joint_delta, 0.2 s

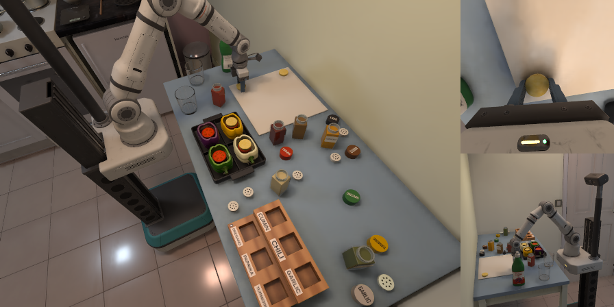R joints -7 36 103 0 41 17, 595 64 24, 0 0 -100, -17 -99 0, 46. Torso joints 605. Base. Camera 195 -772 787, 19 53 -83, 90 -43 -7

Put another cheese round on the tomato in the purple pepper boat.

R500500500500500500499
